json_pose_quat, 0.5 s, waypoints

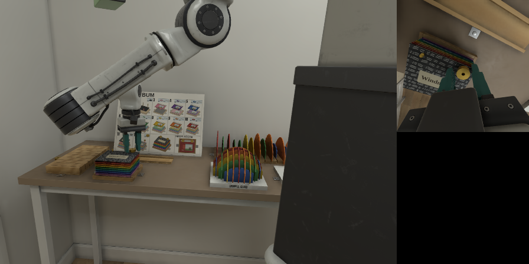R 694 77 62, 0 0 -100, 1 -100 0, 34. Base. Camera -209 325 372, 83 -50 -25, -51 -86 4
{"arm": {"position": [0.694, 0.077, 0.062], "rotation": [0.002, 1.000, 0.007, 0.002], "gripper": 0.034}, "base": [0.000, 0.000, 0.000]}

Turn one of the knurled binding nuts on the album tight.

{"arm": {"position": [0.694, 0.076, 0.061], "rotation": [-0.002, 0.907, 0.420, 0.000]}}
